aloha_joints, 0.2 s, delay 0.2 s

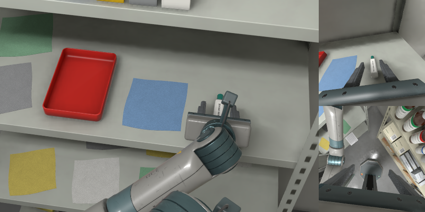R joints 115 12 -85 109 -64 91 -81, 441 43 271, 0 0 -100, 0 -100 0, 128. L joints 46 9 -14 77 -25 -85 48, 853 391 44, 58 58 -58, 71 -71 0, 57. Torso joints 794. Camera 305 -107 997, 37 49 -79, 80 -59 1
[0.802, 0.163, -0.249, 1.338, -0.440, -1.477, 0.835, 0.45, 2.007, 0.204, -1.490, 1.901, -1.115, 1.588, -1.422, 1.00, 0.794]

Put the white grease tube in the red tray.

[0.809, 0.169, -0.245, 1.245, -0.434, -1.391, 0.860, 0.40, 2.007, 0.204, -1.490, 1.901, -1.114, 1.588, -1.422, 1.00, 0.794]
